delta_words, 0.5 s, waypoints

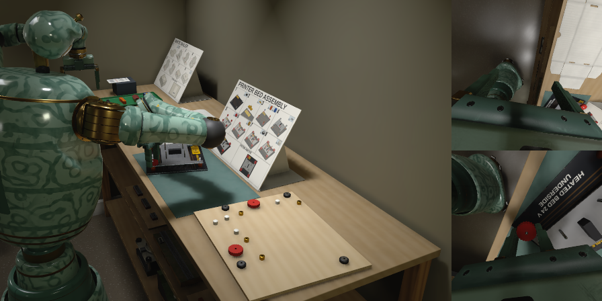R -255 679 1411, 0 100 0, 40 0 92, 35. L -562 481 1671, 0 100 0, 94 0 34, 110. Base. Camera 720, 0 41 91, 100 -1 0

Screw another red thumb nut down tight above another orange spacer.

R right 1 up 1 cw 1 open 13 L right 0 B500500500
